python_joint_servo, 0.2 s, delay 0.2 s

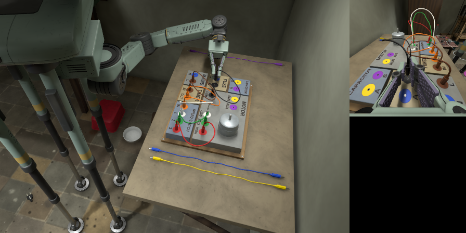R joints -76 75 75 85 35 101 80, 649 113 103, -19 -92 -35, -98 21 0, 10. Torso joints 603. Base. Camera 405 -749 845, 5 65 -76, 100 -8 0
arm.servo_j([-1.330, 1.305, 1.304, 1.478, 0.618, 1.771, 1.399])
arm.gripper.move(0.010)
torso.move(0.603)
base.move(0.000, 0.000, 0.000)

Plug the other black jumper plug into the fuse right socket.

arm.gripper.move(0.000)
